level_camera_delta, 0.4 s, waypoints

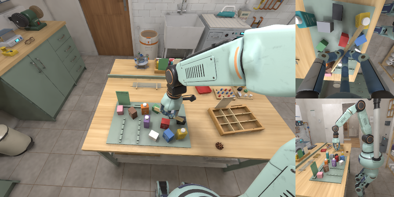R 105 508 306, 0 100 1, -44 0 -90, 0, tips 0 -10 146, 5 4 146, -6 4 146. Base. Camera 683, 0 78 62, 100 0 0

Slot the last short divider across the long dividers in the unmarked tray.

R646488516500532499506t500516491i482488487m518489488 B500500500
